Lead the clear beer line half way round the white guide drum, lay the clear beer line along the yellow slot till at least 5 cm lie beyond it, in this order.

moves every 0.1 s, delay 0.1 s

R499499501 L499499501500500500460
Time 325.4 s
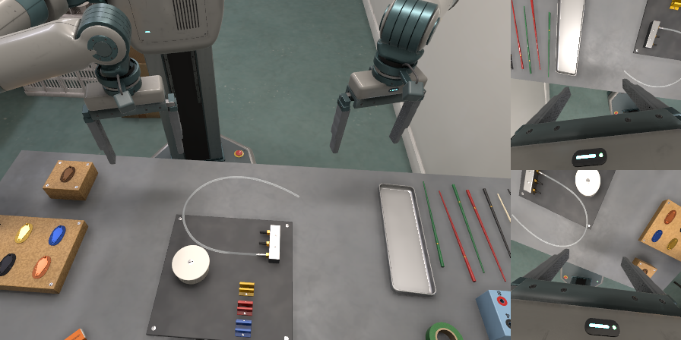C551 R445632374500600500402500478128e362582369 L561630381500600500402500478128e599574456

R498498503 L495499501500504500460
R496496506e496491501 L490500501500510500460
R493492512e493483502 L479501502500523500460
R490487518e491478503 L467502503500538500460
R486482525e489479504 L457503504500550500480
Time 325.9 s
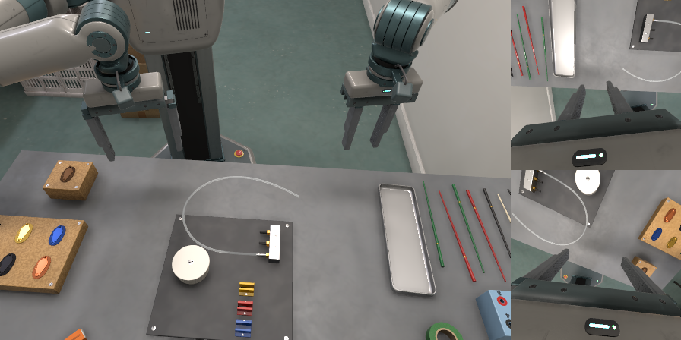C551 R444630377500600500402500478128e361578370 L556631381500600500400500499043e598575454

R483478531 L451505504500557500500
R481475536 L448506503500560500500e486503473
R480473539 L448507503500562500500e485503472
R478472542 L448507504500562500500e484501472
R477471543 L448509505500562500500
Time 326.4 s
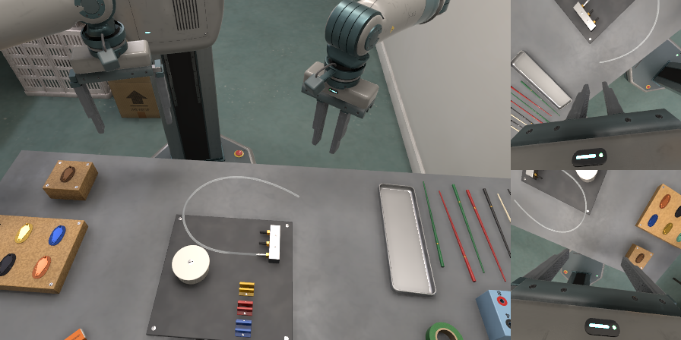C551 R437621390500600499402500478128e356569372 L536634382500600500431500573032e593576445

R478471542 L448509505500562500500
R479472540 L448510504500562501500
R481475537 L448511503500562501500
R483478533 L448512503500562501500e476509468
R487482527 L449513504500562500500e474507468
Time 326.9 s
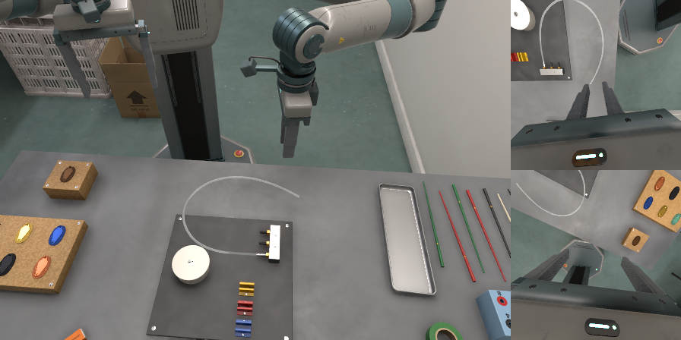C551 R429610406500600499402500478128e352560375 L516638384500600500511500599032e585579432

R490487520 L449513504500562500500
R494492513 L450515504500563500500
R496495507 L451515504500563501500
L452517504500563501500
L452519504500562501500e468512472
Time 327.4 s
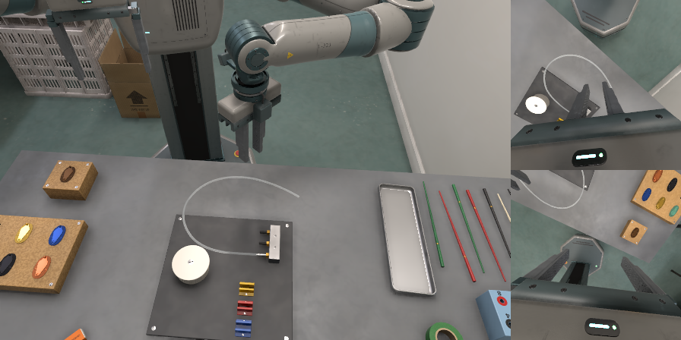C551 R426607411500600500402500478128e352556376 L498644385500600500578499563032e575581422

L453521504500562500500
L455524504500562500500
L458527503500562501500
L461530503500562501500
L466532503500560501500
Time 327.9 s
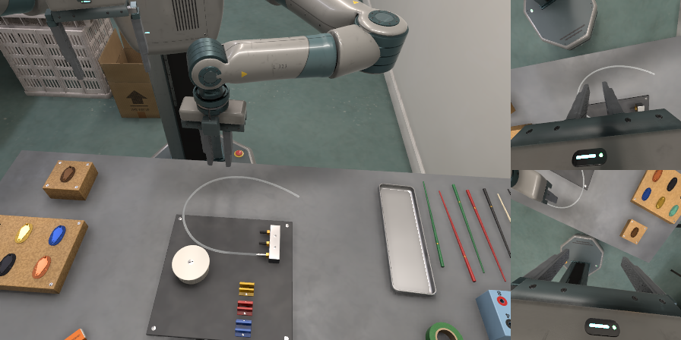C551 R426607411500600500402500478128e352556376 L478654386501600501596500473032e559589410

L473534503499555501500
L481531502499542501500
L489527502499526501500
L495519502
hold
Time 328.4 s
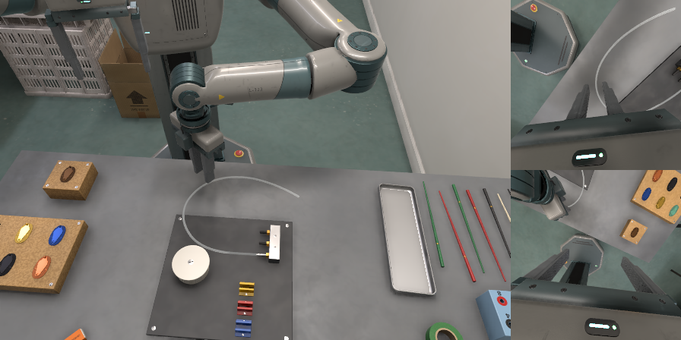C551 R426607411500600500402500478128e352556376 L470667387500600500568500427032e553596407

hold
L500500501500500500500
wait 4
R501499502
R501498503 L500498502
hold
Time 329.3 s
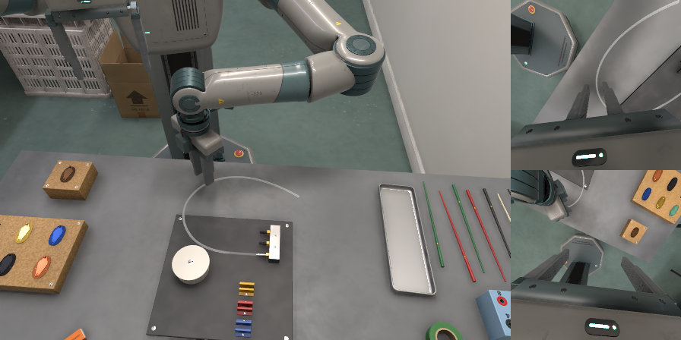C551 R426607411500600500402500478128e352556376 L470668387500600500567500426032e553597407

hold
hold
hold
L502507500e501501501
L502513499
L503518499500501500500
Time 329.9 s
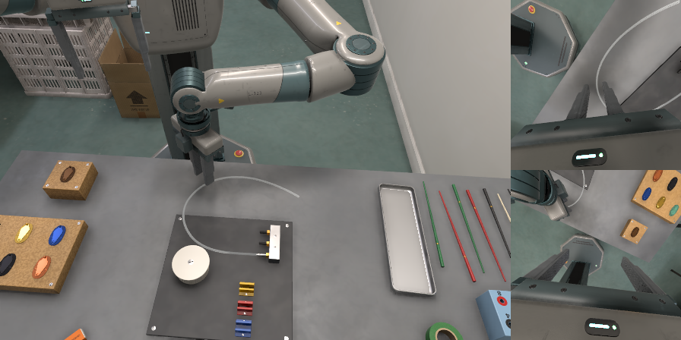C551 R426607411500600500402500478128e352556376 L471669387500600500567500426032e553597407

L502518500
L501514500
L500510501499500500500
hold
hold
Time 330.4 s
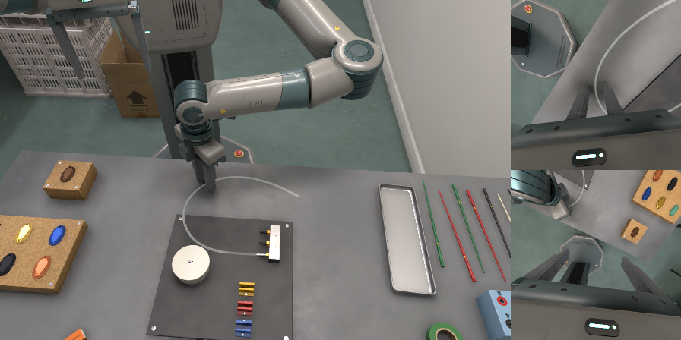C551 R426607411500600500402500478128e352556376 L471675387500600500567500426032e553600407

L500500501
hold
hold
L500500501500500500468
hold
hold
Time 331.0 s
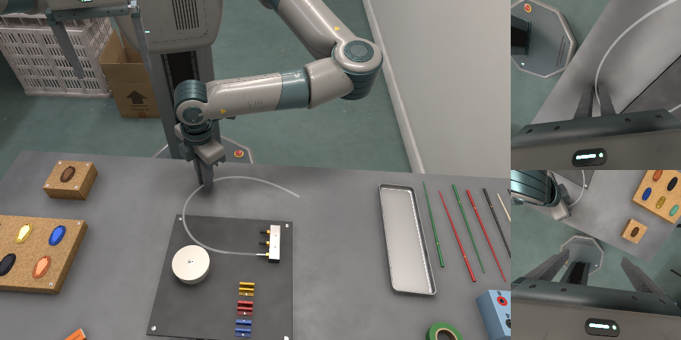C551 R426607411500600500402500478128e352556376 L471675387500600500567500426004e553600407

hold
L499498500500499499500
L496493500501496498500
L488487499504490496500
L478481497507483494500
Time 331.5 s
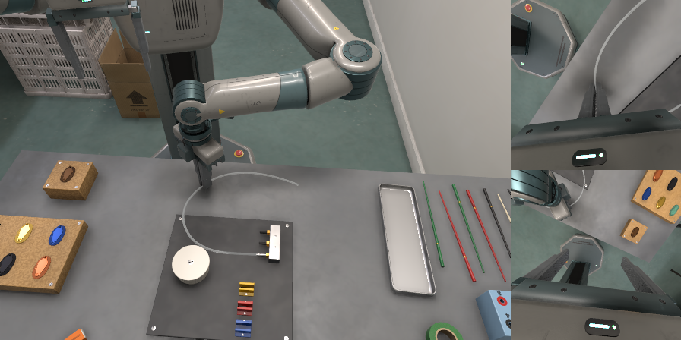C551 R426607411500600500402500478128e352556376 L470673386502600501570500428004e550599406

L468478493511474492500
L460477489515467490500
L455478485517462491500
L453481481517459492500
L454484478515457495500
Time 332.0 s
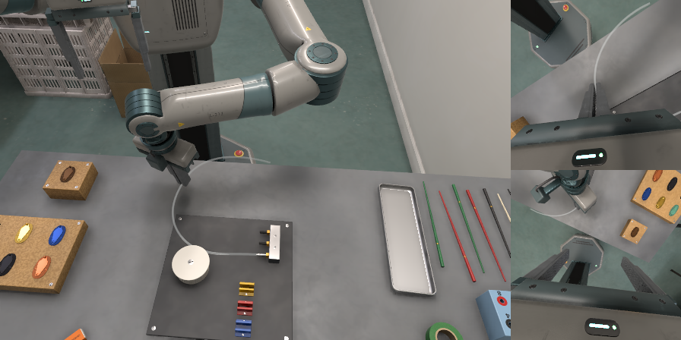C551 R426607411500600500402500478128e352556376 L456666382509597521592501460004e533596398

L456487474514456497500
L458488471513455500500e461505494
L461490467512455501500e468504497
L464492463509454503500e477505498
L468494459506453503500e485505499
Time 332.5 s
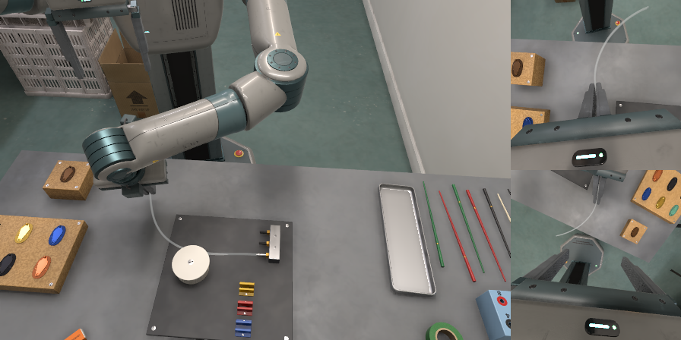C551 R426607411500600500402500478128e352556376 L439661371492591541598500520004e514597395

L471496457503452503500e494505500
L476498455501451502500e500505500
L480499454500451501500e505503501
L485499453499450500500e508502500
L489499451499451500500e511500502
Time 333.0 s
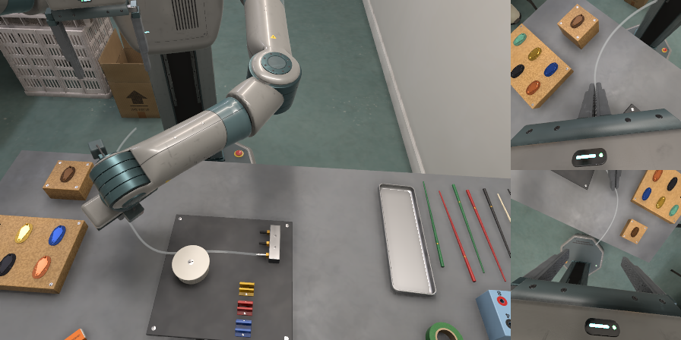C551 R426607411500600500402500478128e352556376 L427660352462588529559499581004e511599394

L493499450499451500500e510499501
L498500448498451501500e510499500
R501499501 L504501446498451500500e508496500
L509502445498451500500e506496500
L515503445499452500500e504495501
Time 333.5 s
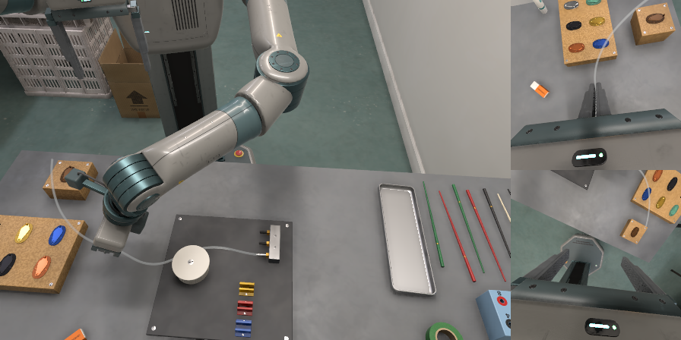C551 R426607411500600500402500478128e352556376 L425660331453588499495499600004e514598395

L521505446499452500500e500495499
L526505448498452500500e500493499
L531505452498452500500e500492499
L536505456498452500500e497493498
L541506461499452499500e495491499
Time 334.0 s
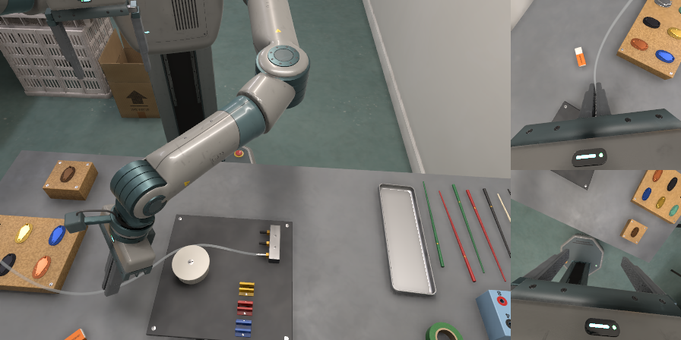C551 R426607411500600500402500478128e352556376 L435663310464588470434499575003e515595394

L545505465499452499500
L548505471499452499500
L551505478499451500500
L553504485499451500500
L555503493500451500500
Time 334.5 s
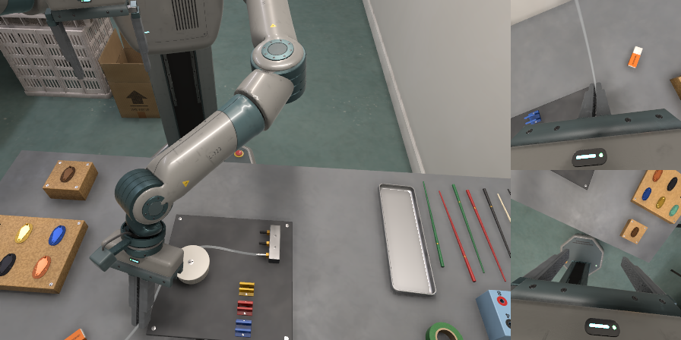C551 R426607411500600500402500478128e352556376 L453666298491588454402500518003e513592394

L555502500501452500500e490496498
L555502508503452500500e490496499
L552501516505452501500e490498499
L548501523507452503500e489501498
L542501529508452505500e492502499
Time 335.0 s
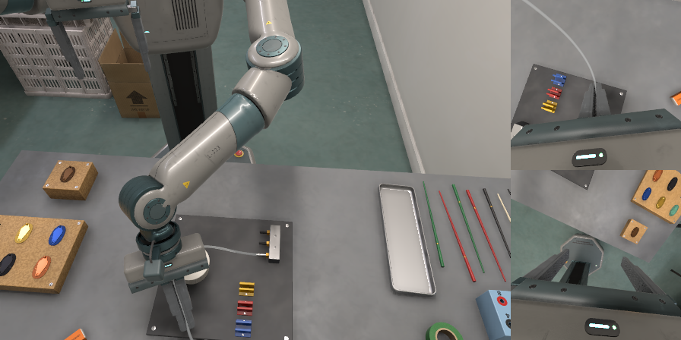C551 R426607411500600500402500478128e352556376 L475667300519591462412499453003e511590394

L536500533508453506500
L529501536507455506500
L522500535506459506500
L515500532504465505500
L509500528503471504500
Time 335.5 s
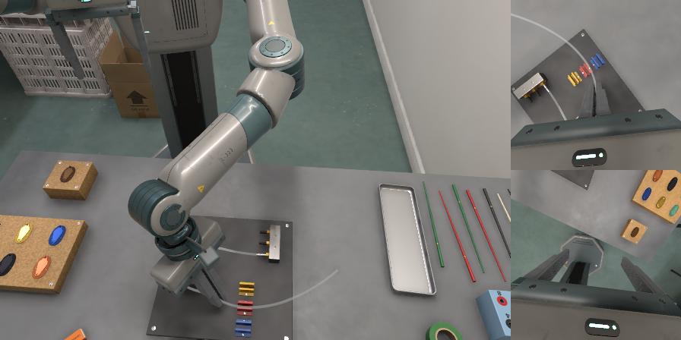C551 R426607411500600500402500478128e352556376 L486668313527595486455500411003e513591394

L505500522502478503500
L503500516501484502500
L502500510500490501500
L501499506500495501500
hold
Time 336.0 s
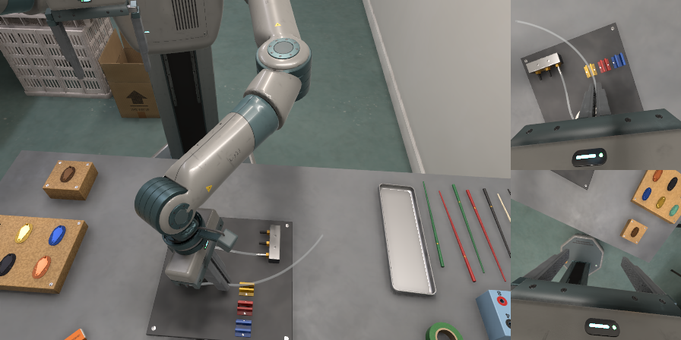C551 R426607411500600500402500478128e352556376 L487668319527596493475500403003e515592394

hold
hold
hold
hold
hold
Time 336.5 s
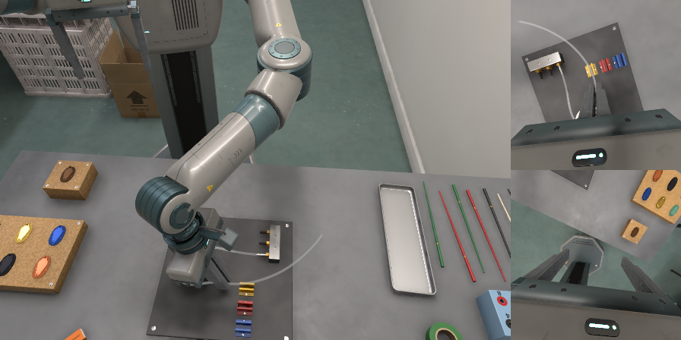C551 R426607411500600500402500478128e352556376 L487668319527596493476500403003e516592394

hold
L501502502
L501504502501500502500e498501501
L502507502501499506500
L503507501502498510500
L503507501503497515500
L504506501504497517500
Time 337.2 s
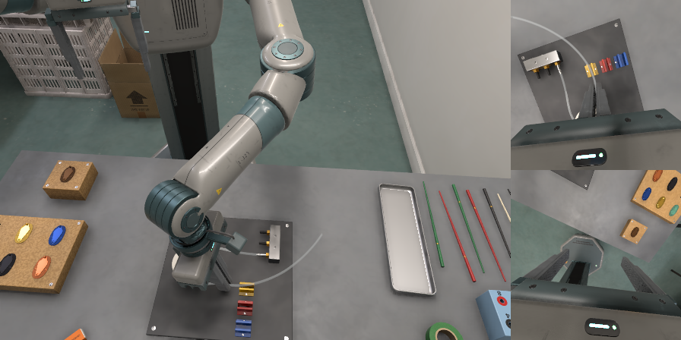C551 R426607411500600500402500478128e352556376 L487671319518598496478500403003e519593395

L505505500504496519500
L504504500503496519500
L504502500503496517500
L504501501502496514500
L503500501501498509500
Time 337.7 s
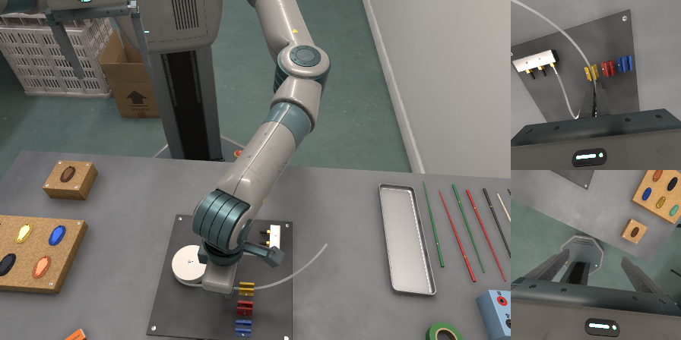C551 R426607411500600500402500478128e352556376 L489672318496600501483500402003e524596396

hold
L502500501
hold
hold
L501499502500500500500
hold
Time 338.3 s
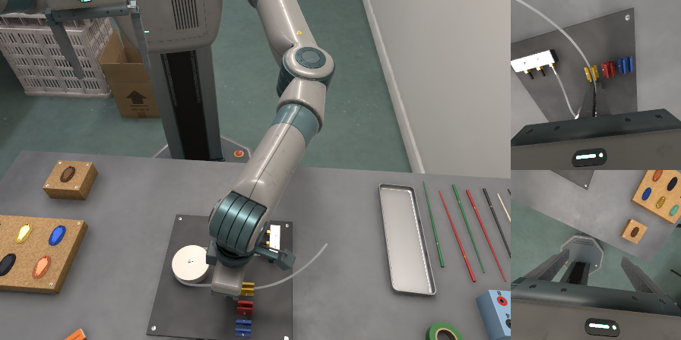C551 R426607411500600500402500478128e352556376 L489672318489599501484500401003e526598397

hold
hold
L501499502500500500500
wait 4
L501499501500500500528
hold
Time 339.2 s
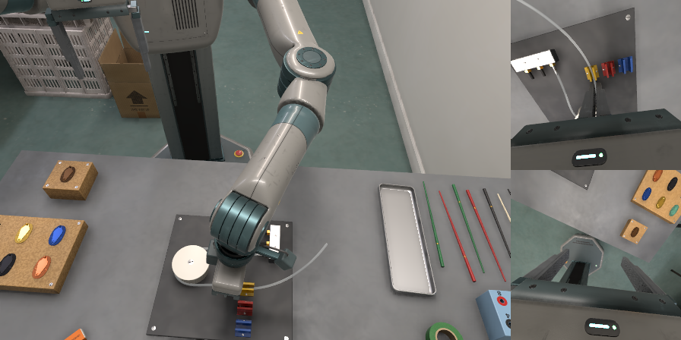C551 R426607411500600500402500478128e352556376 L489672318489599502484500401015e527598397

hold
L499499502
L500497502
L501494502500500498500
L502485501499500497500
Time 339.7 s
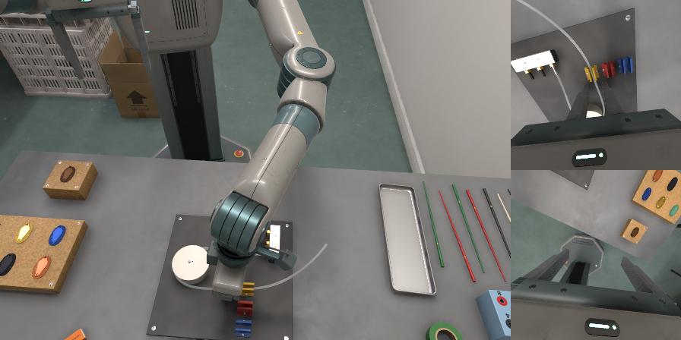C551 R426607411500600500402500478128e352556376 L489672318489599502484500401031e527597397

L501473501499500496500
L500461501499500496500
L500451502499500495500
L500446502499500495500
L500445502499500495500
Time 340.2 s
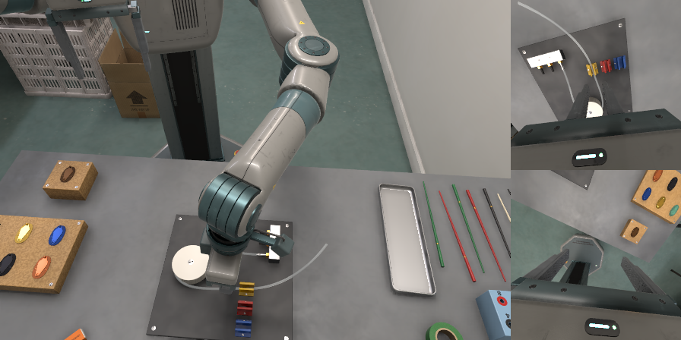C551 R426607411500600500402500478128e352556376 L489657318495600500484500401031e527589396

Re499504499 L500451502500500495500e489469497
L500462502500500496500
L500475502
L501486502
hold
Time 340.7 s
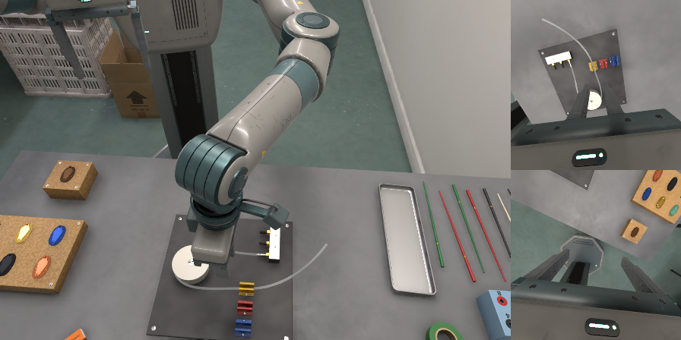C551 R426607411500600500402500478128e352556376 L489643318500600500484500401031e525580396

hold
hold
hold
hold
hold
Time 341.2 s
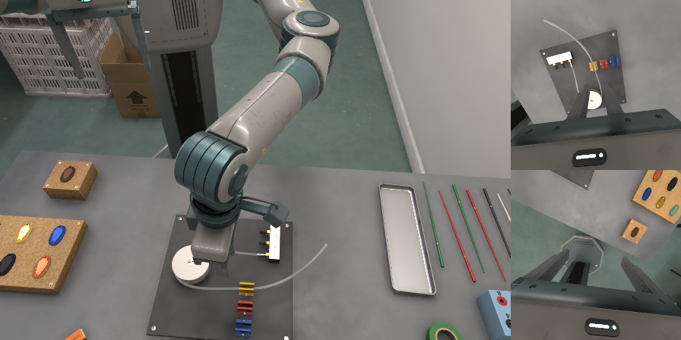C551 R426607411500600500402500478128e352556376 L489643318500600500484500401031e525580396

hold
hold
hold
hold
hold
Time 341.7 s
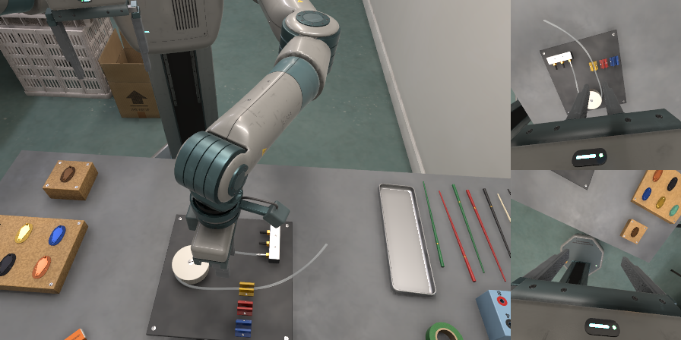C551 R426607411500600500402500478128e352556376 L489643318500600500484500401031e525580396

done
